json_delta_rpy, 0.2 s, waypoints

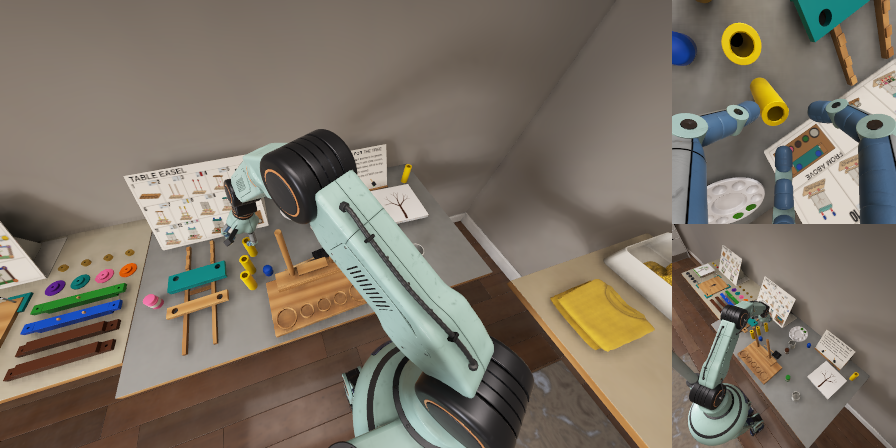R 560 368 912, 17 29 -94, 84 46 29, 50, tips 0 -33 146, 28 16 146, -29 16 147. Base. Head -17 53. Camera 40 188 1562, 58 -18 -79, -30 -96 0

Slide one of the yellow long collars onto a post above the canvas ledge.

{"arm": {"position": {"x": 1.3, "y": 0.6, "z": -10.0}, "rotation": {"roll": 0.0, "pitch": 0.0, "yaw": -0.5}, "thumb": {"thumb_x": 0.0, "thumb_y": -0.2, "thumb_z": 0.1}, "index": {"index_x": 0.3, "index_y": 0.2, "index_z": 0.1}, "middle": {"middle_x": 0.1, "middle_y": 0.0, "middle_z": 0.1}}, "head": {"pan": 0.1, "tilt": 0.0}}
